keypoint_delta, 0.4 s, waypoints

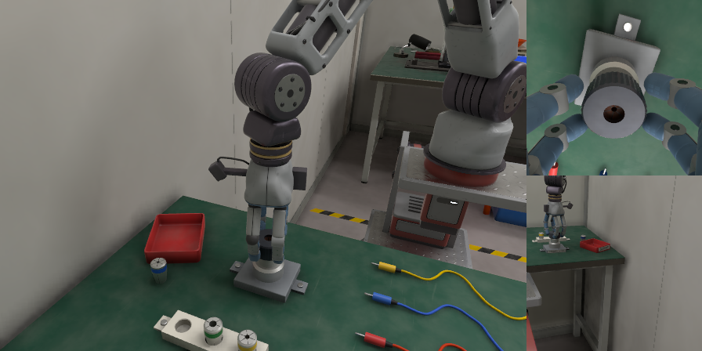R 14 371 461, 0 100 0, 12 0 99, 46, tips 18 -31 146, 18 31 146, -18 31 146, -18 -31 147. Base. Camera 1213, 1 48 88, 100 -1 0

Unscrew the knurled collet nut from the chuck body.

R500500500457500517543500483t500500500i500501500m500500500r500500500 B500501500
